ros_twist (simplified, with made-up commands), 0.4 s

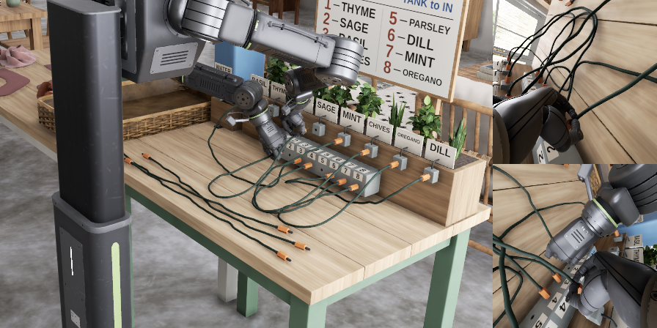R 510 -64 123, 37 -26 -89, 5 96 -26, 0, tips 15 33 90, 15 47 92, 5 38 52, -9 36 47, -19 36 43. L 473 2 45, 37 25 -89, -3 96 26, 0, tips 14 -33 90, 16 -46 91, 5 -38 53, -8 -36 47, -18 -35 43. Base. Camera -812 -1364 826, 60 69 -39, 76 -64 4

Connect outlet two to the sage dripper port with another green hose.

right_twist: {linear: {x: 0.034, y: 0.002, z: -0.006}, angular: {x: -0.01, y: 0.01, z: 0.05}}
right_gripper: {position: 0.000}
right_thumb: {thumb_x: 0.000, thumb_y: 0.000, thumb_z: 0.000}
right_index: {index_x: 0.000, index_y: 0.002, index_z: 0.001}
right_middle: {middle_x: 0.000, middle_y: 0.000, middle_z: 0.000}
right_ring: {ring_x: 0.000, ring_y: 0.000, ring_z: 0.000}
right_little: {little_x: 0.000, little_y: 0.000, little_z: 0.000}
left_twist: {linear: {x: 0.031, y: -0.002, z: -0.024}, angular: {x: 0.01, y: 0.00, z: -0.05}}
left_gripper: {position: 0.000}
left_thumb: {thumb_x: -0.001, thumb_y: 0.001, thumb_z: 0.002}
left_index: {index_x: -0.001, index_y: -0.001, index_z: 0.002}
left_middle: {middle_x: 0.000, middle_y: 0.000, middle_z: 0.000}
left_ring: {ring_x: 0.000, ring_y: 0.000, ring_z: 0.000}
left_little: {little_x: 0.000, little_y: 0.000, little_z: 0.000}
cmd_vel: {linear: {x: 0.000, y: 0.000}, angular: {z: 0.000}}
